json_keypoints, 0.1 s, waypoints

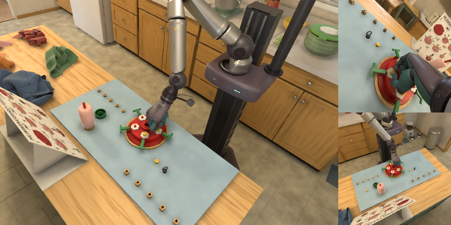R 464 -98 65, 1 -1 -100, 100 -5 1, 0, tips 17 37 104, 19 57 105, 6 43 74, -10 40 66, -21 39 60. Base. Camera 987 322 843, -58 -41 -71, -64 76 9
{"arm": {"points": [463.0, -97.6, 184.7, 453.9, -97.7, 64.6, 473.9, -98.8, 64.8], "thumb": [17.4, 37.2, 103.9], "index": [19.2, 57.0, 105.2], "middle": [6.1, 43.1, 74.3], "ring": [-9.6, 40.1, 66.3], "little": [-21.5, 38.8, 60.1]}, "base": [0.0, 0.0, 0.000]}

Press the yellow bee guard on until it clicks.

{"arm": {"points": [459.7, -96.4, 169.7, 450.3, -97.0, 49.6, 470.8, -98.1, 49.8], "thumb": [20.0, 56.5, 94.4], "index": [22.3, 39.7, 96.7], "middle": [6.1, 43.2, 69.8], "ring": [-9.6, 40.1, 61.7], "little": [-20.4, 39.8, 55.5]}, "base": [-0.1, -0.1, 0.000]}
